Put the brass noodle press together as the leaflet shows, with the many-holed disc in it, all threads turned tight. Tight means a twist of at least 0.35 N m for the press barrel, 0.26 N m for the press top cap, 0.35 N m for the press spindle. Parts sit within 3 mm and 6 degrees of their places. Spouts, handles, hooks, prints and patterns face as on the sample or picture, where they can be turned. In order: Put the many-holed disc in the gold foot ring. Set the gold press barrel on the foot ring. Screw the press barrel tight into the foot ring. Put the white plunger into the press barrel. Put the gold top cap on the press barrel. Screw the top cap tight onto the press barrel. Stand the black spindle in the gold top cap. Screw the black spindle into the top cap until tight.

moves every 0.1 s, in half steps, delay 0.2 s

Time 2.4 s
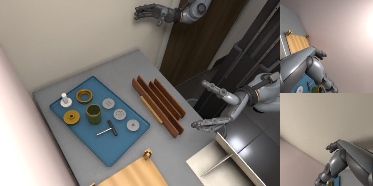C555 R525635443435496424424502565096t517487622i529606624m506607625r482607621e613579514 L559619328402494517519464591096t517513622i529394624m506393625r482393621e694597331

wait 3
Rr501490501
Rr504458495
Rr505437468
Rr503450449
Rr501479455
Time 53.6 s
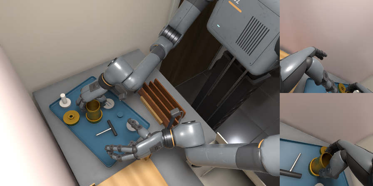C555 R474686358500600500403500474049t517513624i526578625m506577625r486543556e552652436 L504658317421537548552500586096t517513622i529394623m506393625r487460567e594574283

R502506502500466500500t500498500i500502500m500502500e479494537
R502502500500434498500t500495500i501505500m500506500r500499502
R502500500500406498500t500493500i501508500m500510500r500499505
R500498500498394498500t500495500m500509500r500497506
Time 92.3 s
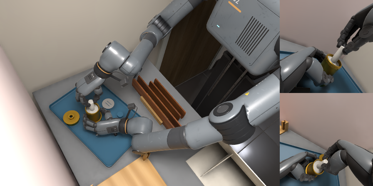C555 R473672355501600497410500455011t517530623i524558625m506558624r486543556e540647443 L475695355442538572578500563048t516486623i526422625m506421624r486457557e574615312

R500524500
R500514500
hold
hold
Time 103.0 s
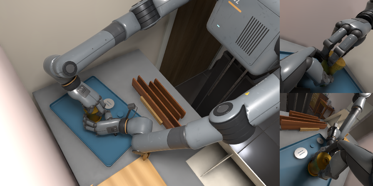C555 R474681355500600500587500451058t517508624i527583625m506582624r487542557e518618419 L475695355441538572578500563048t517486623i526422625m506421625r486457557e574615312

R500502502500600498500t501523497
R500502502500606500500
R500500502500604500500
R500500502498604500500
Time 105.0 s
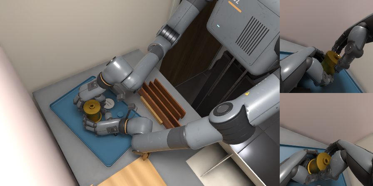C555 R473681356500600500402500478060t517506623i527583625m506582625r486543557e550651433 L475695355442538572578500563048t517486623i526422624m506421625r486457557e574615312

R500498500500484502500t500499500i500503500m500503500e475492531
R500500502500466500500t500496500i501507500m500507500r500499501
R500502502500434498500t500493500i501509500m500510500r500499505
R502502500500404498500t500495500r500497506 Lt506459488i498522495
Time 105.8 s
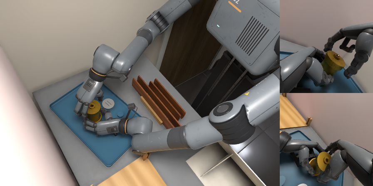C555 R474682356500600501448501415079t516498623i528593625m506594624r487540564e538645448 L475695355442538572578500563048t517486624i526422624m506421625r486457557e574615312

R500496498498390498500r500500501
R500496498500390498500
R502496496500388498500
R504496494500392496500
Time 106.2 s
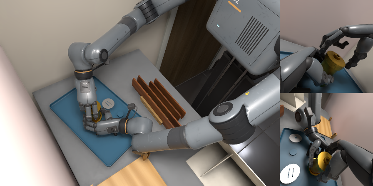C555 R474682356499600501528501404078t516499623i528594625m506594624r487540566e523632447 L475695355442538572578500563048t517486624i526422624m506421625r486457557e574615312

R502496496500408498500
R502496498500432498500
R502496500502462500500
hold
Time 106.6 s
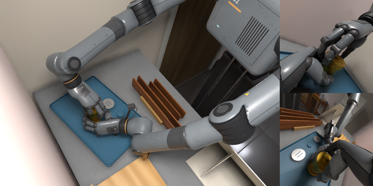C555 R474682355499600500585500447078t516499623i528594625m506594624r487540566e516618424 L475695355442538572578500563048t517486624i526422624m506421625r486457557e574615312

R502500502
hold
hold
hold
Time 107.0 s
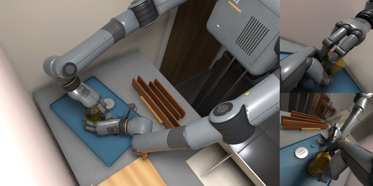C555 R475681355499600500590501457078t516499623i528594625m506594624r487540566e517613416 L475695355442538572578500563048t517486624i526422624m506421625r486457557e574615312

hold
Re504506492
hold
hold
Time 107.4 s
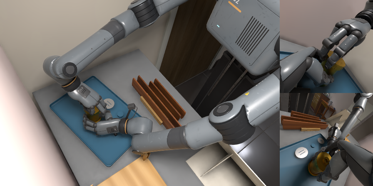C555 R474681355499600500590501456078t516499623i528594625m506594624r487540566e517613416 L475695355442538572578500563048t517486624i526422624m506421625r486457557e574615312

hold
R502498500t500506500i500495500m500495500
R502498500500500498500t500511500i499490500m500490500
R502498500t500513500i499488500m500488500
R502498498498502500500t500502500i500499500m500499500
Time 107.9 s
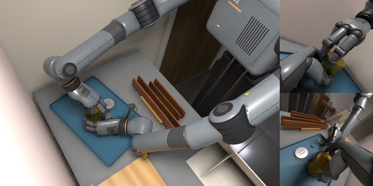C555 R475681355499600500590501456075t516501623i528592625m506593624r487540566e517614416 L475695355442538572578500563048t517486624i526422624m506421625r486457557e574615312

Rt501507500i500499500m500500499r500500499
R502500500500502500500t501516499i500496500m500497499r500500497
R502502500t502522499i499491500m500492499
R502502498500504500500r500500497
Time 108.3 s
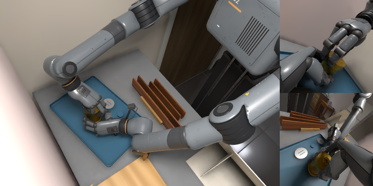C555 R475681355500600500589500455061t516507623i527585625m506585624r487540566e517614416 L475695355442538572578500563048t517486624i526422624m506421625r486457557e574615312

R504502498500506500500t502523497i499488499m500490499r500500497
Rr500500497
R502504500t502524497m500491499r500500497
Rr500500497
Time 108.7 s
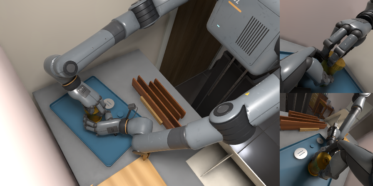C555 R475681355500600500588500453058t516509624i527584625m506583624r487540562e517615418 L475695355442538572578500563048t517486624i526422624m506421625r486457557e574615312

hold
R502502500t501515499i500494500m500495499
Rt500502500i500499500m500499500r500500501
Rt500499500i500501500m500501500
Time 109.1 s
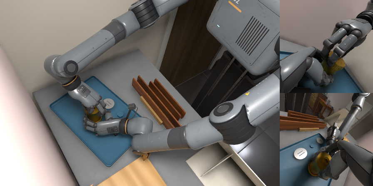C555 R475681355500600500588500453058t516509623i527584625m506582624r487540558e517615418 L475695355442538572578500563048t517486624i526422624m506421625r486457557e574615312

R502500500500498498500t500499500i500502500m500502500
R500500500500496498500t500499500i500502500m500502500r500500501
R500500500500494500500t500499500i500503500m500503500
R500498500500494500500t501494500i501507500m500508500r500500502
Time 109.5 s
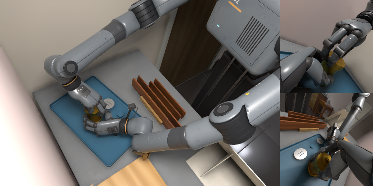C555 R475681355501600500588499453063t516506623i527585625m506584624r487540560e517615417 L475695355442538572578500563048t517486624i526422624m506421625r486457557e574615312

R500498500t501492500i501507500m500509500r500500504
Rt501495500r500500505 Lt505459488i499521495
Rt500499500r500500504
Rt500501500
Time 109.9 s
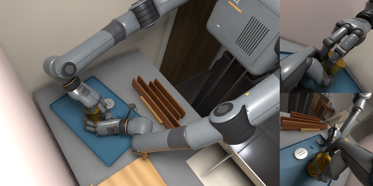C555 R475681355501600500590499456078t517499623i528593625m506593624r487540564e517613415 L475695355442538572578500563048t517486624i526422624m506421625r486457557e574615312

Rt500505500i500496500m500495500r500500502
R500500502500500502500t500511500i499490500m500489500
Rt500513500i499488500m500488500
R498500502500502500500t500504500i500499500m500497500
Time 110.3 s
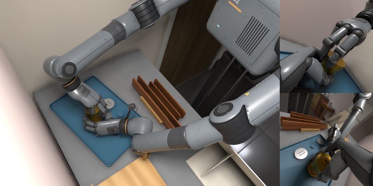C555 R475681355501600500590499456073t517502623i528591625m506591624r487540566e517613415 L475695355442538572578500563048t517486624i526422624m506421625r486457557e574615312

Rt501506500i500501500r500500499
R500502500500502500500t501514500i500496500m500497500r500500497
R502502500500502500500t502521499i499491500m500492499
R502502500500506500500r500500497
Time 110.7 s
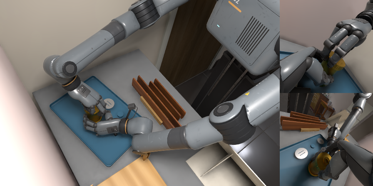C555 R475681355500600500589500455060t516508623i527586625m506585624r487540566e517614416 L475695355442538572578500563048t516486624i526422624m506421625r486457557e574615312

R502504498500506500500t502522497i499488499m500489498r500500497
Rt502522497r500500497
Rr500500497
Rm500491499r500500497
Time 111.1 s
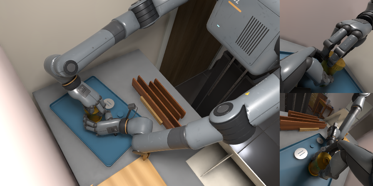C555 R475681355500600500588500452058t516509624i527584625m506583624r487540561e517615418 L475695355442538572578500563048t516486623i526422624m506421625r486457557e574615312

hold
R500504500500512500500r500501498
R500504500500538500500
R500504500500564500500
R500504500500582500500r500501499
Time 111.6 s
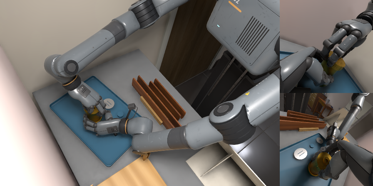C555 R475681355500600500584500446058t516509623i527584625m506583624r487541558e517619423 L475695355442538572578500563048t516486623i526422624m506421625r486457557e574615312

R500504500500594500500
R502504500498598502500
R502502500498598502500r500501499
R500502500500596500500
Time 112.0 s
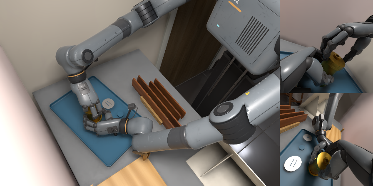C555 R474681355500600501536501407058t516509623i527584625m506583624r487542557e524633443 L475695355442538572578500563048t516486623i526422624m506421625r486457557e574615312

R500504500500598500500
R500504500498598502500
R500502500498598502500
R498502500500596502500
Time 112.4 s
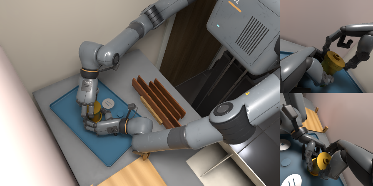C555 R474681356500600501474501403058t516509623i527584625m506583624r486543556e532641449 L475695355442538572578500563048t516486623i526422624m506421625r486457557e574615312

R498504500502596502500
R498502500500598502500
R498502502500592502500
R498502502502576502500
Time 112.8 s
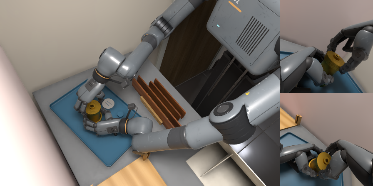C555 R474682356501600500417500445058t516509623i527584625m506583624r486543556e544649442 L475695355442538572578500563048t516486623i526422624m506421625r486457557e574615312

R498502500502552502500
R498502500500526502500
hold
Rt504523498i499490500
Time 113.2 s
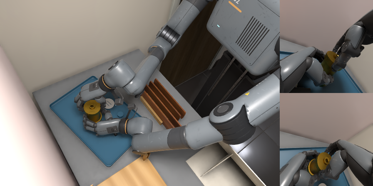C555 R474682356500600500400500497058t515509623i527584625m506583624r486543556e550650430 L475695355442538572578500563048t516486623i526422624m506421625r486457557e574615312

hold
Rt502514499i500494500m500495499
R498500502502500500500t500502500i500499500m500499500e488496506
Rt500499500i500501500m500501500e482496509
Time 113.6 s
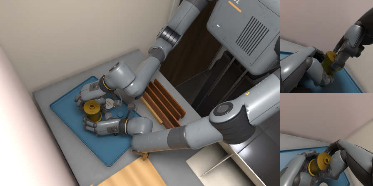C555 R474682356500600500400500500058t516509623i527584625m506583624r486543556e550650429 L475695355442538572578500563048t516486623i526422624m506421625r486457557e574615312

Rt500499500i500502500m500502500
R500500502500492500500t500499500i500502500m500502500e483496517
R500500500500480500500t500499500i500503500m500503500e479494531
R500500502500460498500t500494500i501507500m500507500r500499503
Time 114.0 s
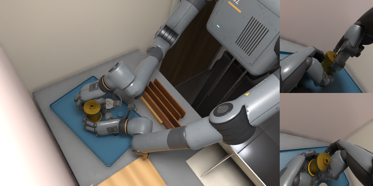C555 R474682356500600500400500500062t516506623i527585625m506584624r486543556e548650431 L475695355442538572578500563048t516486623i526422624m506421625r486457557e574615312

R500500502500428498500t501493500i501507500m500508500r500499505
R500500500500406498500t501495500m500506500r500499505e469486573
R500500500498398498500r500499506
R502500500498396498500t501500500r500499505
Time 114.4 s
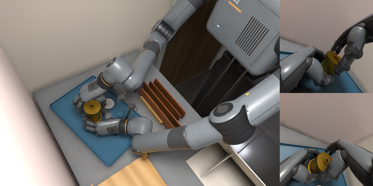C555 R474682356500600501408501460076t516500623i528592625m506592624r487542560e541648444 L475695355442538572578500563048t516486623i526422624m506421625r486457557e574615312

R502500498498396498500r500499504
R500498498498398498500t500501500
R500498498498396498500
R500498498498396496500
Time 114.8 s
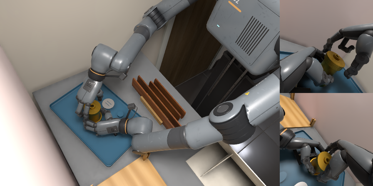C555 R474682356500600502454501411078t517499623i528593625m506593624r487540566e533641452 L475695355442538572578500563048t516486623i526422624m506421625r486457557e574615312

R500496498498398496500
R502496498498396498500
R502496496500396498500
R502494496500404498500
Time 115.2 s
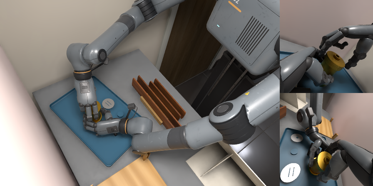C555 R474682356500600501539501408077t517500623i528593625m506593624r487540566e518626441 L475695355442538572578500563048t516486623i526422624m506421625r486457557e574615312

R502496496500420498500
R502498498500444498500
R502496500502472498500
R502498502
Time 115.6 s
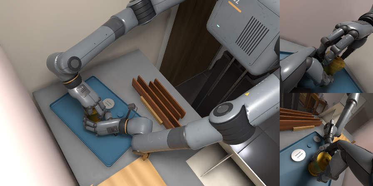C555 R474682355500600500584500446077t517500623i528593625m506593624r487540566e516615422 L475695355442538572578500563048t516486623i526422624m506421625r486457557e574615312

hold
hold
hold
Re504510504
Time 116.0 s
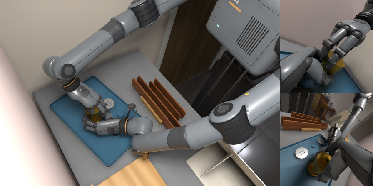C555 R475682355501600501590500457077t517500623i528593625m506593624r487540566e517611414 L475695355442538572578500563048t516486623i526422624m506421625r486457557e574615312

Re508514500
hold
Lm500522493
hold
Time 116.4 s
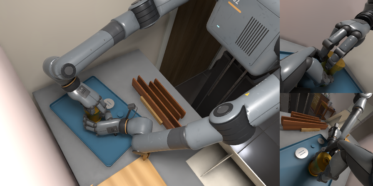C555 R475682355501600501590500456077t517500623i528593625m506593624r487540566e517613414 L475695355442538572578500563048t516486623i526422624m506421625r486457557e574615312

hold
Rt500505500i500498500m500496500
R502498498498500502500t500510500i499492500m500491500
R502498498498502502500t500513500i499489500m500488500
Rt500511500i499490500m500489500
Rt500499500i500496500m500495500
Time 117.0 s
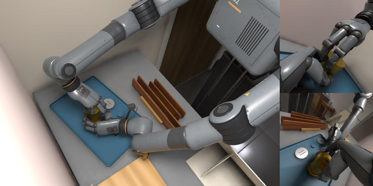C555 R475682355500600500590500456069t517504623i528590625m506589624r487540566e517614415 L475695355442538572578500563048t516486624i526422624m506421625r486457557e574615312

R502500500500502500500t501506501i500499500m500499500
R500502500500508500500t501515500i500496500m500496499r500500498
R500504500500532500500t502524498i499492499m500492498r500500497
R502504500500560500500t502523497i499491499m500491498r500500497
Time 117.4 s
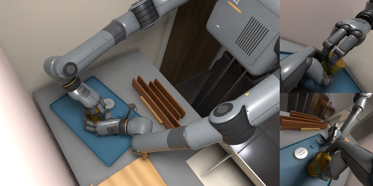C555 R475682355500600500589500454060t516507624i527584625m506583625r487540566e517615417 L475695355442538572578500563048t516486623i526422624m506421625r486457557e574615312

R502504502498582500500t502523497i499490499m500490498r500500497
R502504502498594500500r500500497
R502504500498598500500r500500497
R502504500498600500500r500500497
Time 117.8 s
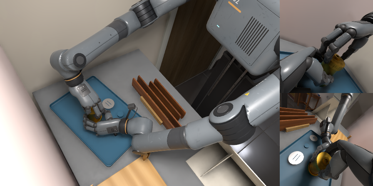C555 R474682355499600500558501418058t516509623i527584625m506582624r487540562e521629437 L475695355442538572578500563048t516486623i526422624m506421625r486457557e574615312

R502504500498600500500
R504504500498598500500r500501498
R504502498500598500500
R502502498500598500500
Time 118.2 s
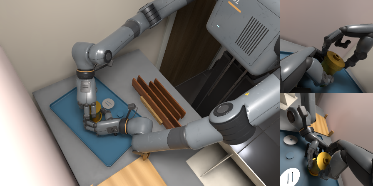C555 R474682355500600500496500400058t516508623i527583625m506582624r487540559e529638448 L475695355442538572578500563048t516486623i526422624m506421625r486457557e574615312

R502502498498600502500r500501499
R502502498500598502500
R502502498500598502500
R500504496500594502500
